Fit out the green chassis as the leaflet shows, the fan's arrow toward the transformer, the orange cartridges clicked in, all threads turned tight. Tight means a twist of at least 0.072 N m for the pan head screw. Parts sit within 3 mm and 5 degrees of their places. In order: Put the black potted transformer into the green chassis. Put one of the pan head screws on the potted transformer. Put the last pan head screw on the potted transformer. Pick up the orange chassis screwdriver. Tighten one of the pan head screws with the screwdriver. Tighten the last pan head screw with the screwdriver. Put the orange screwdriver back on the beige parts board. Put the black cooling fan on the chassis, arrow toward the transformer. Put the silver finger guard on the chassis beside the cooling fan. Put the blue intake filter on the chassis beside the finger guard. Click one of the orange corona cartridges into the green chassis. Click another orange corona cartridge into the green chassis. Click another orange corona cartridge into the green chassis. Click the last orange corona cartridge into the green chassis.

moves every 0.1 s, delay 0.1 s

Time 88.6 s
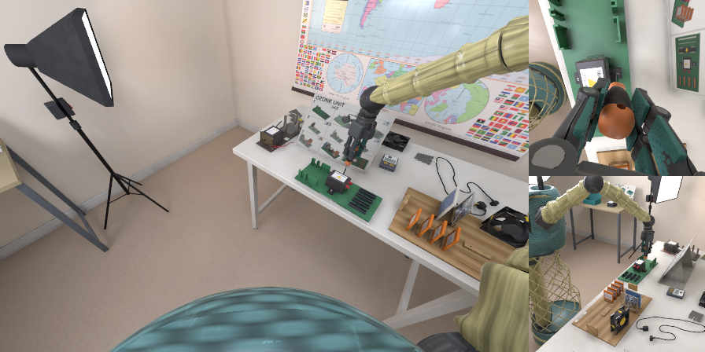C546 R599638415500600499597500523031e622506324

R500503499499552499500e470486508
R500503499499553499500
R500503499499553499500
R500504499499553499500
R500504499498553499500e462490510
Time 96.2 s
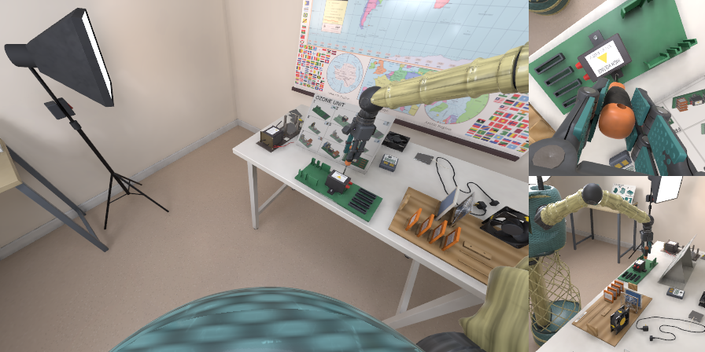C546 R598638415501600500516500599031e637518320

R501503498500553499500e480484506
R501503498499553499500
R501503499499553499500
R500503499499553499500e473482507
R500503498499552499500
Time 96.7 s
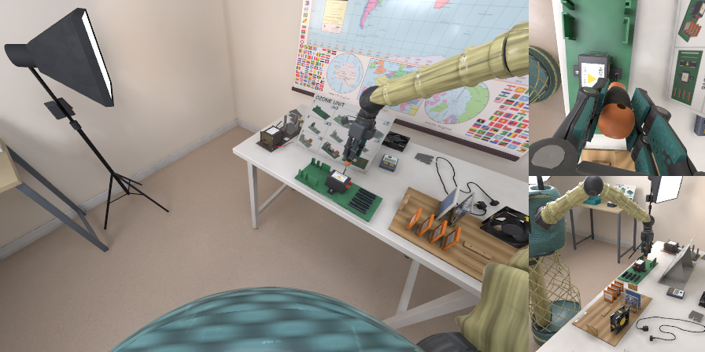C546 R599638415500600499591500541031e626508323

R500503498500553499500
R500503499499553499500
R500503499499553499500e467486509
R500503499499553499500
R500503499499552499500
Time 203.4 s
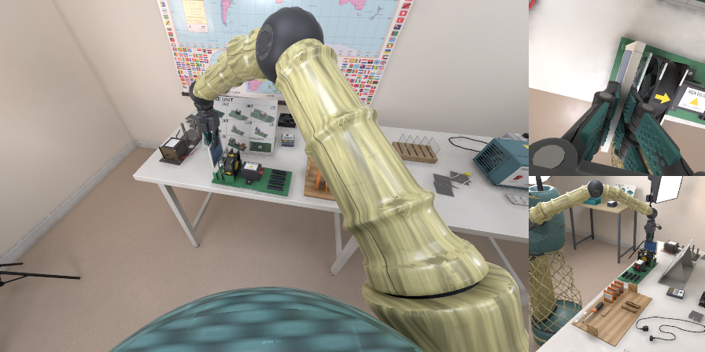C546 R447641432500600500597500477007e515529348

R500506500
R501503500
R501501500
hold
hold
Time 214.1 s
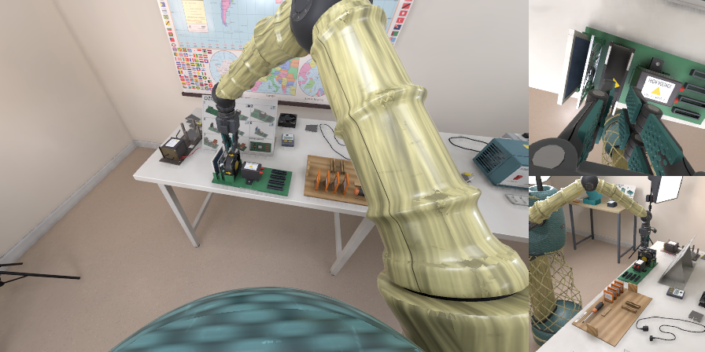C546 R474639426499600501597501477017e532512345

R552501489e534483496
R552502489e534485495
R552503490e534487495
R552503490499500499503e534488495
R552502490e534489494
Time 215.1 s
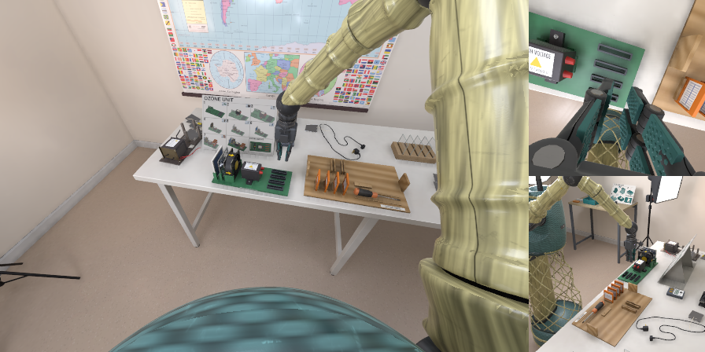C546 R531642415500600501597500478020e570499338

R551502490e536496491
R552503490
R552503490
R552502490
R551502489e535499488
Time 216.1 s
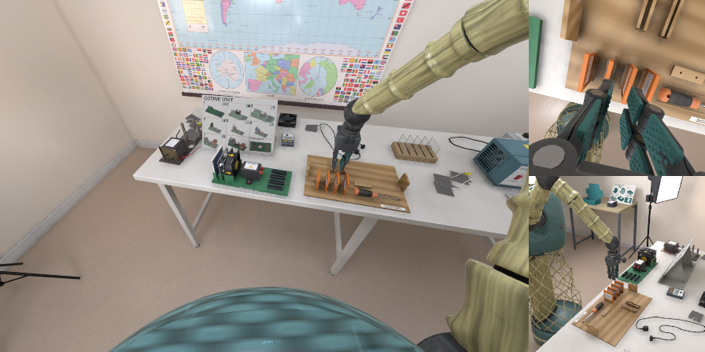C546 R588645404499600501598501479020e609498324

R534521493e520513501
R521525496e510514507
R509520499e502511508
R501512500500500499500e498507506
hold
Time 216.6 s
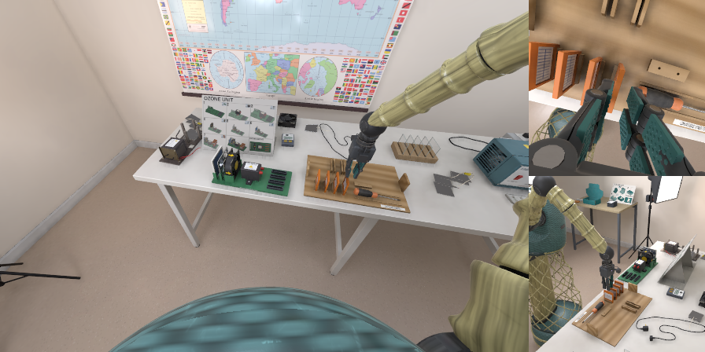C546 R599655402500600500598500479020e615504326

hold
hold
hold
R499505501
R498510501
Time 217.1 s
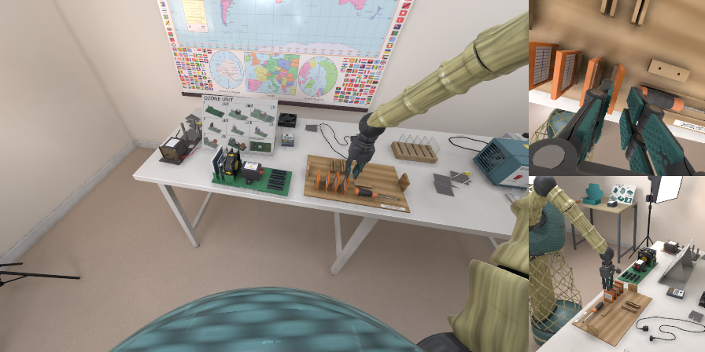C546 R599656402500600501598500479020e615504327

R498516501
R499521501499500500500
R499520501
R500515501
R500510500
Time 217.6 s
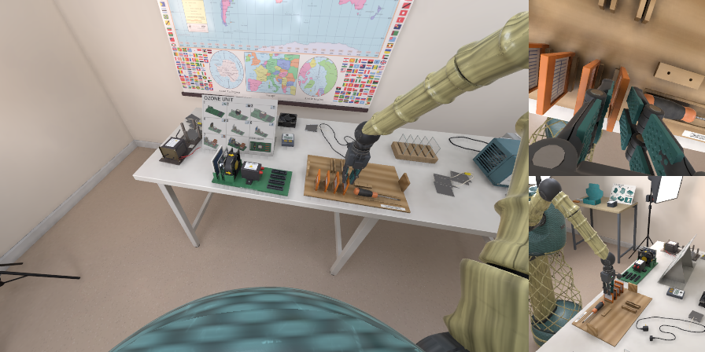C546 R598665402500600499598500479020e613510332

R499507499
R499504500
R499501500
hold
R500499499500500500480
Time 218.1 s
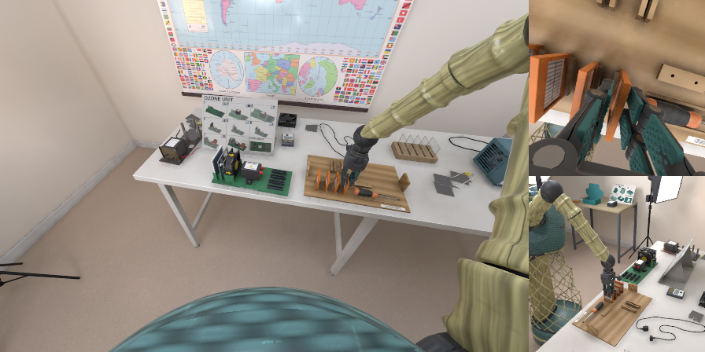C546 R598668402500600500598500479020e613512334

hold
hold
hold
hold
hold
R499493500
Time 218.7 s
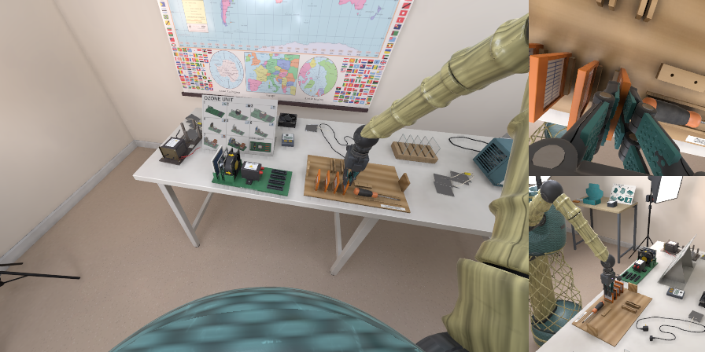C546 R599668402500600499598500479007e613512334

R499484500
R499470500e505483485
R499458499e507477478
R499449499e505472474
R499446499e503472472
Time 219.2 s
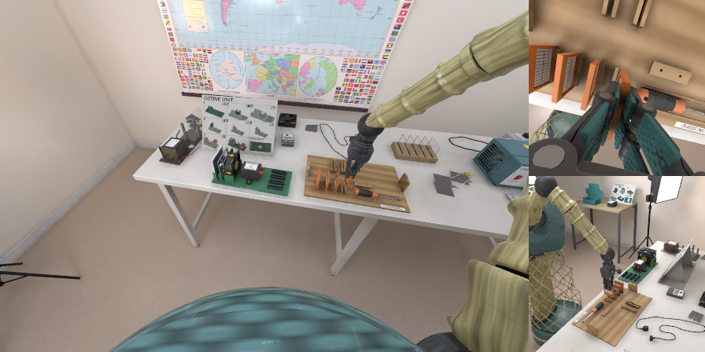C546 R598650402500600500598500479007e615502324

R494446501500503500500e499473474
R487450504500507500500e490475481
R472465509499517500500e472480497
R457481515499526500500e454486512
R448494519500530499500e445491520
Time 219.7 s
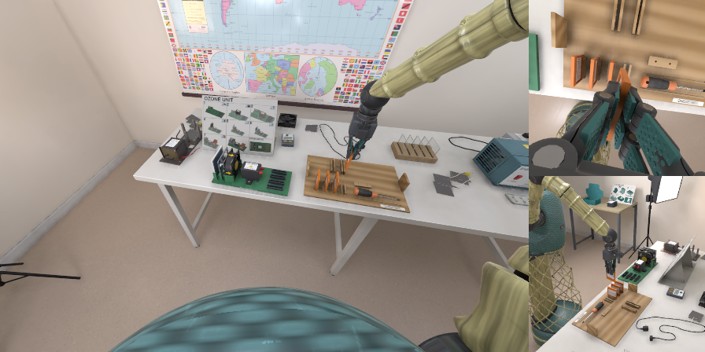C546 R587628406500600500590500456007e604489319

R446499520500531499500
R448501518500531500500
R449501519501531501500
R448501519501532501500
R447501519501532500500
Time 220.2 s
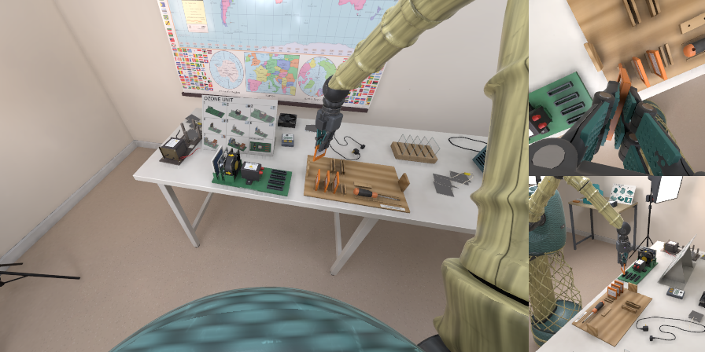C546 R559629417500600500549500413007e571489329

R447501519501531500500e445508510
R448501518501531500500e448511509
R449503518501531501500
R451508518501530501500
R462523515501524500500
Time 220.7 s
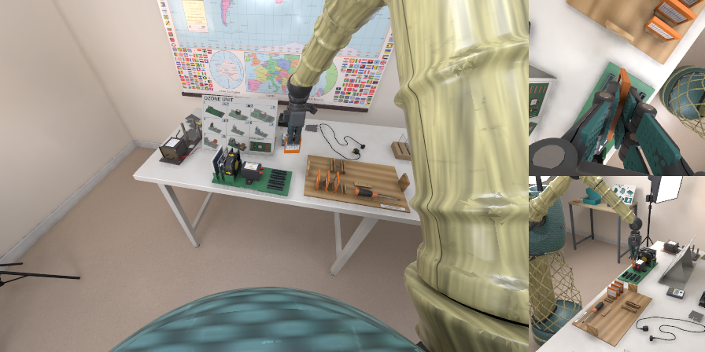C546 R530630427500600500492500400007e541496335

R474539509500516500500
R488547504
R499545502501502500500
R503537500e502520515
R501528499
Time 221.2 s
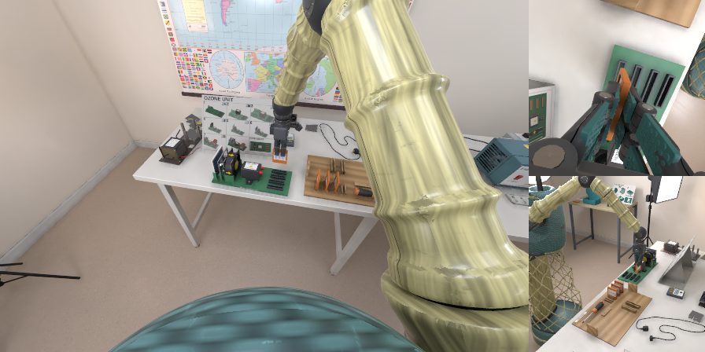C546 R523653430501600500477500403007e532510344

R501519499
R501513499
R501506500
R500503500
hold
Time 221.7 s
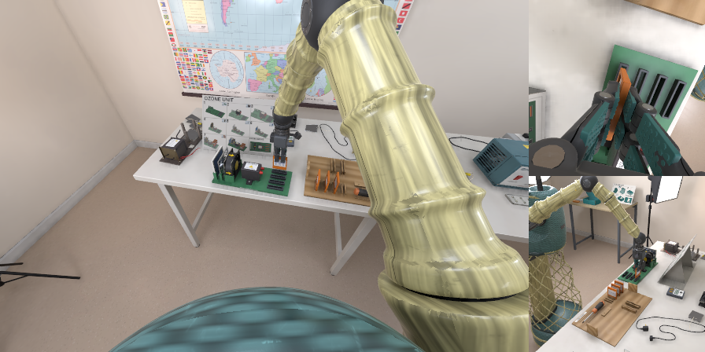C546 R524659430501600501477501403007e533515346

hold
hold
R501501499
R501502498
R500504498500500501500
R500504498500499501500
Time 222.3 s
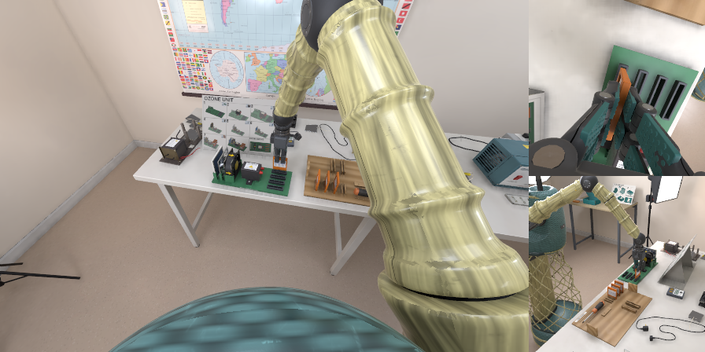C546 R524660429500600501477501403007e533515347

R501505499
R501505499
R500505500
R499504500
R500505500
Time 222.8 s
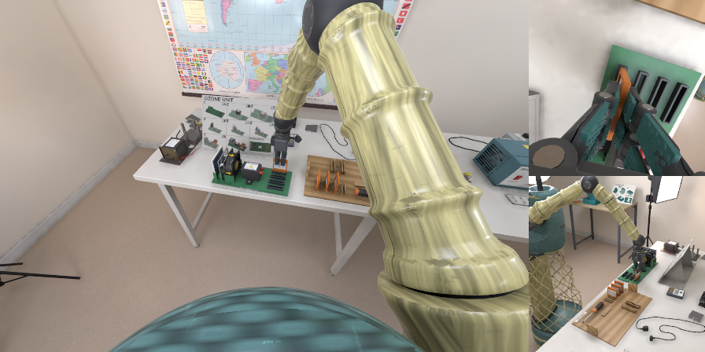C546 R524663429500600501478501402007e534517348

R500505500
R500505499
R500507499
R500508500
R500508500
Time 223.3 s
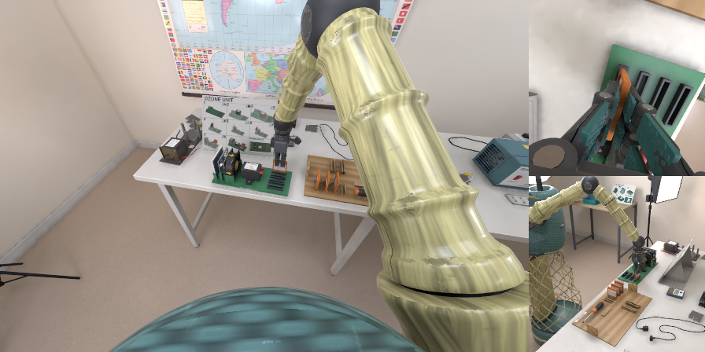C546 R524665429500600501478501402007e534518349

R500509500
R500511499
R500513499
R500512500
R500501500
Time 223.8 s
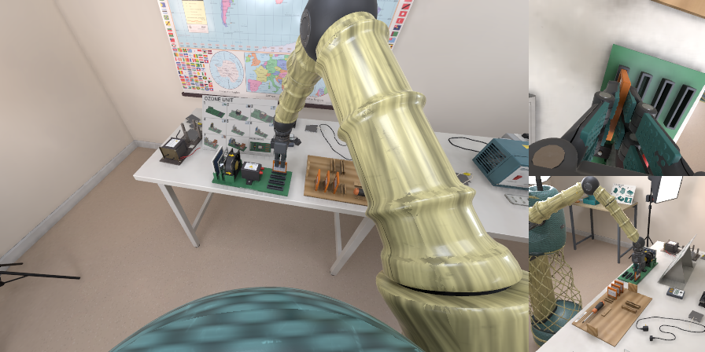C546 R524667430500600501478501402007e534519350

hold
hold
hold
hold
hold
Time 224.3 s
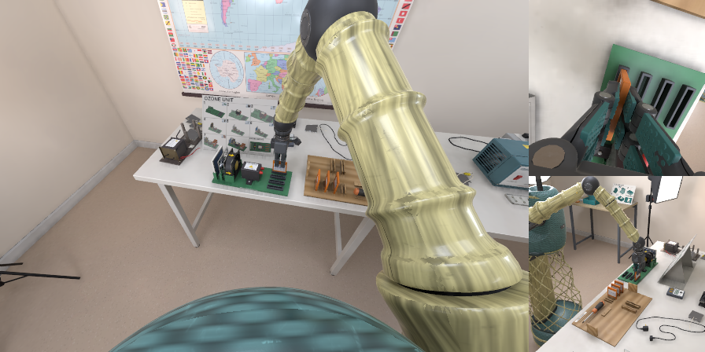C546 R524667430500600501478501402007e533519349

R500501499500500500510
hold
hold
hold
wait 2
R500498500
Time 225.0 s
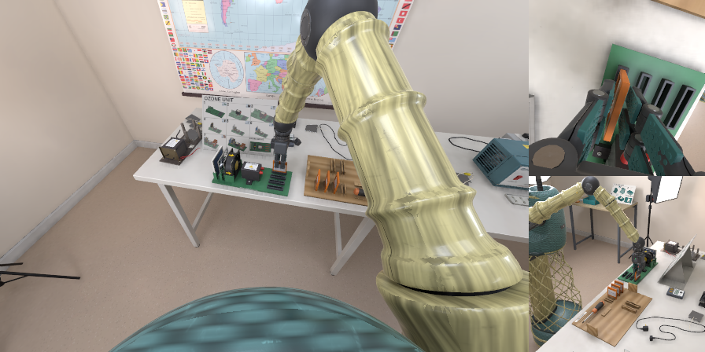C546 R524667429500600501478501402017e533519349

R500492500
R500484499
R502471499499499500500
R506460498499495500500
R515455494500490500500
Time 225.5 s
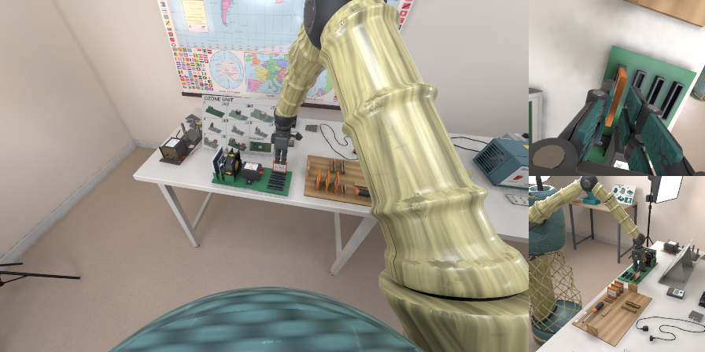C546 R525655429500600500481500402017e535511345

R524457490500483500500
R535466486500475500500e543470485
R543479484499470500503e553477489
R548492483499467500500e555485492
R549499482499466500500e556491492
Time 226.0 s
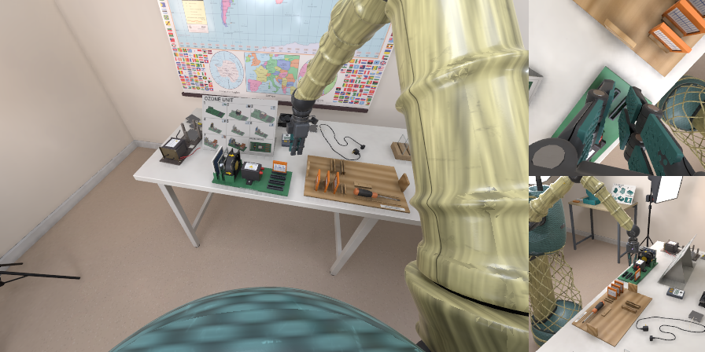C546 R545640421500600501528501404020e558497337

R548504481499466500500e557496492
R548505481500465499500e557498491
R549506480500465499500e556500490
R550506480499465500500
R548506481499466500500
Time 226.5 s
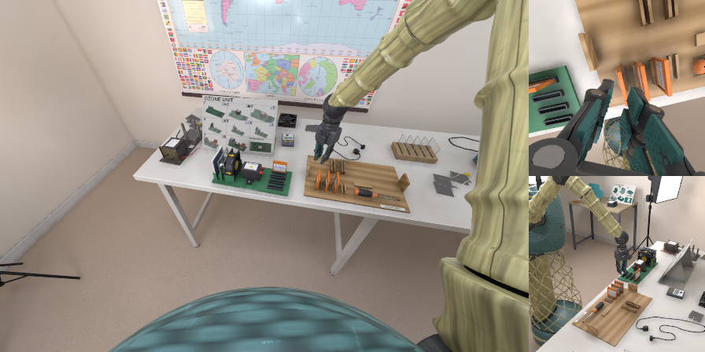C546 R572643411500600500582500442020e590496332

R545510483500469499500
R535520486500475499500
R523527491500483500500
R510524496500492500500
R502515499500497499500
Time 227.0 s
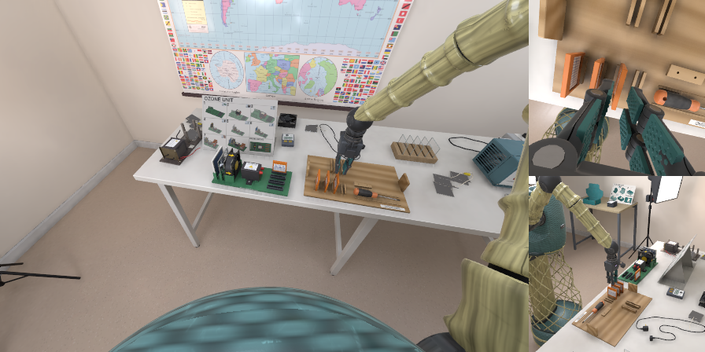C546 R588654404500600500598500478020e607503330

R499506499e500504504
Re502502500
R500499499500501500500
hold
R499501501
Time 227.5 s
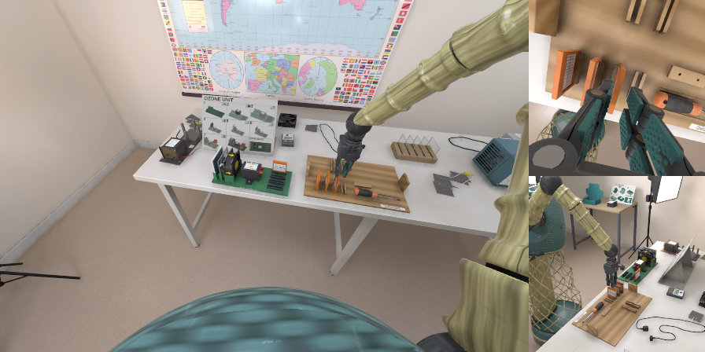C546 R588655404500600500598500479020e607504331

R499505501
R499510500
R500517501
R500521501500501500500
R500519501
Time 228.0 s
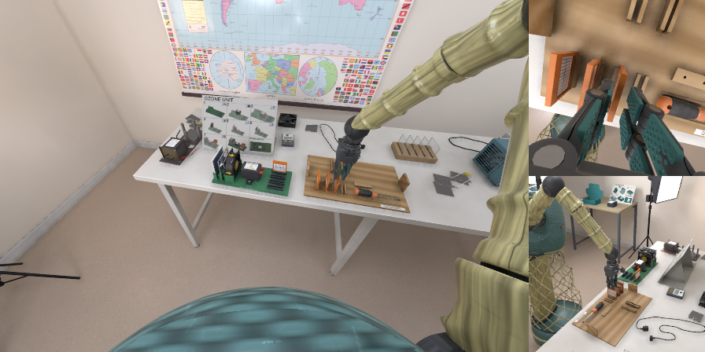C546 R588662405500600500598499478020e606508334

R499514500
R499509499
R499506499
hold
R500501500
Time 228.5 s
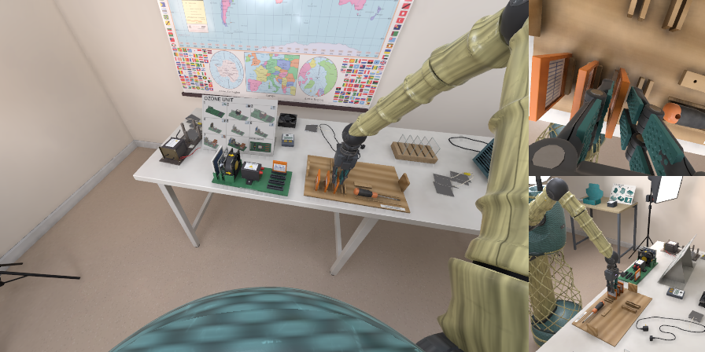C546 R588667405500600500598500478020e605511337

R500500500500500500480
hold
hold
hold
hold
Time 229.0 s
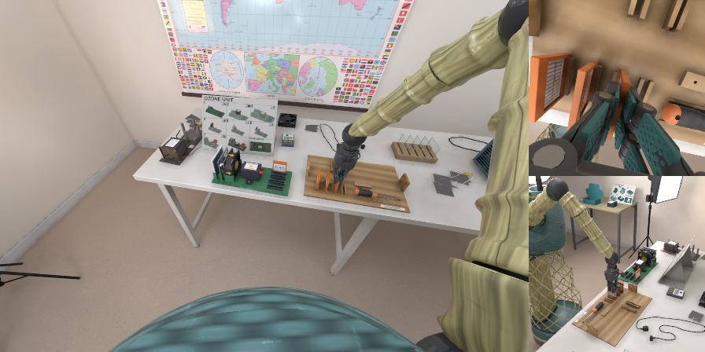C546 R589667405500600500598500478007e605511337

hold
R499492500
R499483500
R499469499
R500457499e509477478
R500449499
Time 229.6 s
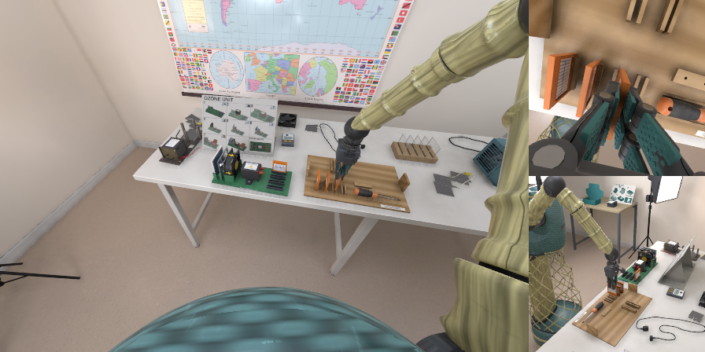C546 R589655405500600500598500478007e607504331

R499446499
R494446501499504500500
R485450503499509500500e490475480
R469465507500520500500e471480494
R455482511500530500500e451485508
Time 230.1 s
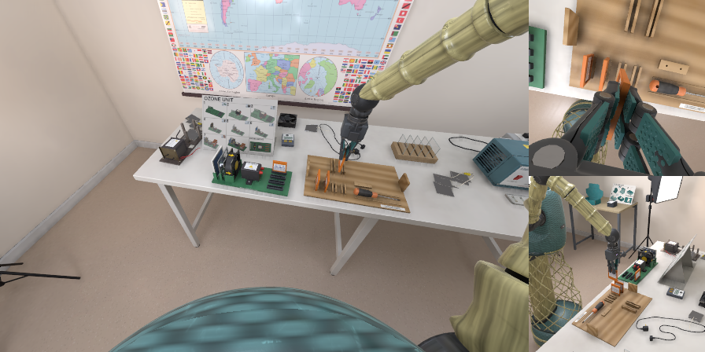C546 R582629406500600500593500462007e602489320

R446495513500535500500e439490516
R444501514500537500500e437495516
R446502512500537500500e437499514
R447501511500536500500e438501511
R447501512501536500500
